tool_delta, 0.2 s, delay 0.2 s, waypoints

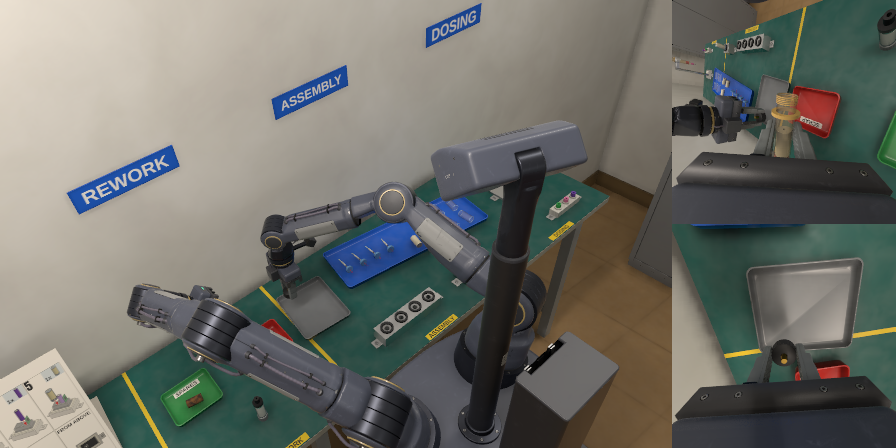R -236 1103 950, 0 100 0, 56 0 -83, 33. L -354 1006 792, 63 70 32, -49 69 -53, 24. Base. Camera 1985, -6 67 74, 100 10 0

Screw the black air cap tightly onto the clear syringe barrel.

R570555373499500392490 L501500500500500500492 B500500500
